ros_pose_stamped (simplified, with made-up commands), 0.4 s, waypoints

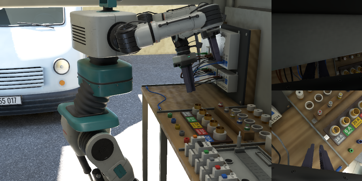R 412 -144 88, 9 -26 -96, -94 -35 0, 18. L 611 -90 199, 12 -34 -93, -33 -90 28, 10. Base. Camera -511 -1348 540, 44 85 -29, 88 -47 -1
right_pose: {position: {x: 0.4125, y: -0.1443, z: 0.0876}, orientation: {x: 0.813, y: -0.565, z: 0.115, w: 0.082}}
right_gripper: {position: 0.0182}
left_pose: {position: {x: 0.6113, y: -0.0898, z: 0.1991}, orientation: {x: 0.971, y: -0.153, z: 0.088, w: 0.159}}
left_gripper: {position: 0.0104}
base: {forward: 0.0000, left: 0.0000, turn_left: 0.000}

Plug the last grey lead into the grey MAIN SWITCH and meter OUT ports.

right_pose: {position: {x: 0.4144, y: -0.1454, z: 0.0861}, orientation: {x: 0.813, y: -0.565, z: 0.113, w: 0.082}}
left_pose: {position: {x: 0.6090, y: -0.0882, z: 0.1988}, orientation: {x: 0.969, y: -0.150, z: 0.109, w: 0.164}}
left_gripper: {position: 0.0004}
base: {forward: 0.0006, left: -0.0002, turn_left: -0.001}
